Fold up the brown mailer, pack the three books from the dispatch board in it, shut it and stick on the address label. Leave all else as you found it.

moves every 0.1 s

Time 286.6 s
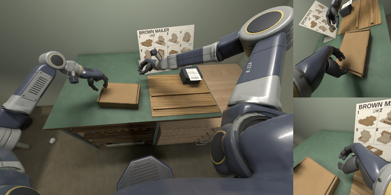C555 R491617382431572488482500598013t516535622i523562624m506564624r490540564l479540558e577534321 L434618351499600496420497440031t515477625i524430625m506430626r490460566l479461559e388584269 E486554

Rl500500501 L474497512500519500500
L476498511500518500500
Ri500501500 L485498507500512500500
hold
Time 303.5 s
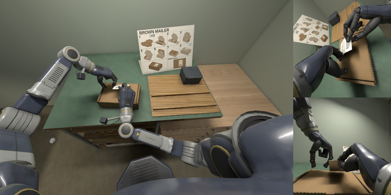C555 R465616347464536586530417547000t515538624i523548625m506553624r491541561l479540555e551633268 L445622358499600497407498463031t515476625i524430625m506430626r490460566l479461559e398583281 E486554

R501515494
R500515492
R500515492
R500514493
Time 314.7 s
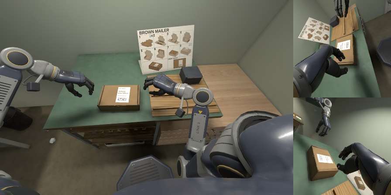C555 R504603334445576534435436540020t515529624i523564626m506564625r490540566l478539559e546634254 L426605330499600497410498456031t515476625i524430625m506429626r490460566l479461559e381582256 E486554

hold
hold
hold
hold
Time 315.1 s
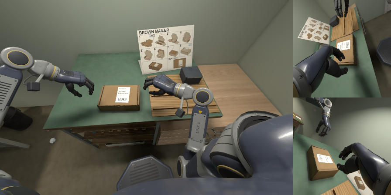C555 R503603334445576534435436540020t515529624i523564626m506564625r490540566l478539559e545634254 L426605330499600497410498456031t515476625i524430625m506429626r490460566l479461559e381582256 E486554

hold
hold
hold
hold
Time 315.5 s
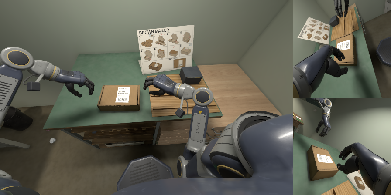C555 R504603334445576534435436540020t515529624i523564626m506564625r490540566l478539559e545634254 L426605330499600497410498456031t515476625i524430625m506429626r490460566l479461559e381582256 E486554

hold
hold
hold
hold
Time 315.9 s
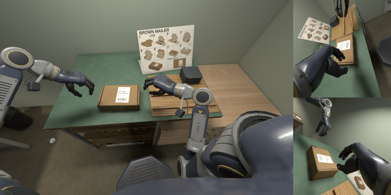C555 R504603334445576534435436540020t515529624i523564626m506564625r490540566l478539559e545634254 L426605330499600497410498456031t515476625i524430625m506429626r490460566l479461559e381582256 E486554

done
